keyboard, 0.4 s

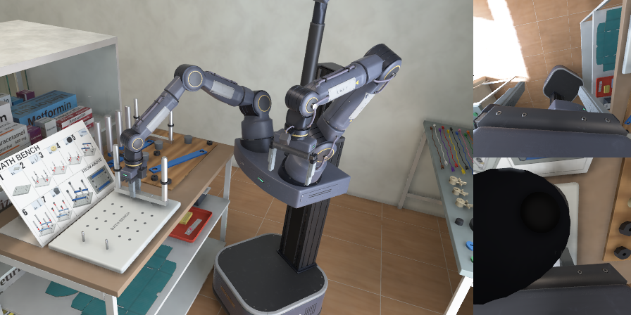R -322 844 1231, 0 100 0, 33 0 94, 24. L 200 553 956, 0 100 0, -83 0 56, 110. Base. Camera 1618, 4 47 88, 100 -8 0

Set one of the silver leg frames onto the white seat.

R> f10 x24
